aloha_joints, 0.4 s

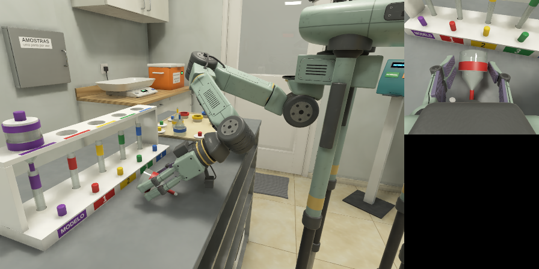R joints -24 111 -102 128 -127 98 -57, 435 481 34, 72 41 -57, 50 -87 0, 70. Torso joints 618. Base. Camera 22 837 343, 56 -77 -32, -80 -59 2
[-0.411, 1.944, -1.776, 2.226, -2.218, 1.706, -0.990, 0.58, 0.618, 0.000, 0.000, 0.000]

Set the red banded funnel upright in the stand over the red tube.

[-0.324, 1.919, -1.644, 2.123, -1.991, 1.591, -1.182, 0.58, 0.618, 0.000, 0.000, 0.000]
